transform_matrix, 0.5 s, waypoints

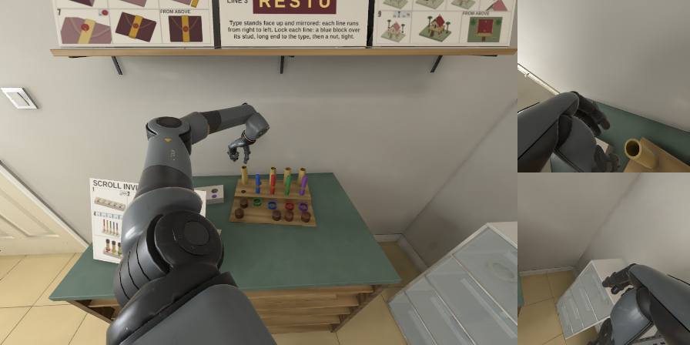R 543 -205 431, 0 0 -100, 100 0 0, 96, tips 17 -13 122, 29 106 123, 6 107 125, -18 107 121. L 467 678 183, -1 0 -100, 40 -92 0, 38, tips 17 -20 124, 26 -74 125, 6 -74 124, -13 -41 66. Base. Head 52 37. Camera 104 69 636, 49 63 -60, 79 -62 0
right matrix: 0.002 1.000 0.000 0.543 1.000 -0.002 0.000 -0.205 0.000 0.000 -1.000 0.431; gripper: 0.096; thumb: 0.017 -0.013 0.122; index: 0.029 0.106 0.123; middle: 0.006 0.107 0.125; ring: -0.018 0.107 0.121
left matrix: 0.916 0.400 -0.012 0.467 0.400 -0.917 0.000 0.678 -0.011 -0.005 -1.000 0.183; gripper: 0.038; thumb: 0.017 -0.020 0.124; index: 0.026 -0.074 0.125; middle: 0.006 -0.074 0.124; ring: -0.013 -0.041 0.066
base: 0.000 0.000 0.000
head: 0.908 0.647

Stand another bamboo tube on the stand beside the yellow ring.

right matrix: 0.001 1.000 0.000 0.543 1.000 -0.001 0.000 -0.205 0.000 0.000 -1.000 0.431
left matrix: 0.917 0.398 -0.009 0.484 0.398 -0.917 0.005 0.671 -0.006 -0.008 -1.000 0.166; gripper: 0.037; index: 0.025 -0.073 0.125; middle: 0.006 -0.074 0.125
